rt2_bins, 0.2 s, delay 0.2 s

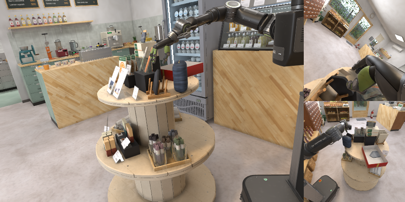R 654 -87 1066, 23 8 -97, 92 31 24, 36, tips 16 24 113, 24 76 114, 6 76 114, -11 76 111, -27 74 99. Camera 531 967 1230, 16 -93 -34, -98 -13 -12

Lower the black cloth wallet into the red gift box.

0 132 129 112 128 128 127 175 128 129 129 128 126 128 128 127 129 128 128 128 128 128 128
